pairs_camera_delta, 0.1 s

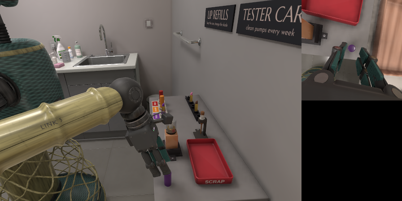R 28 183 509, 39 85 36, -10 43 -90, 36. Camera 473, -5 -90 -44

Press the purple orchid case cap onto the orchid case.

position x=+0 y=+0 z=+0 rotation rx=+0.0 ry=-0.1 rz=-0.1
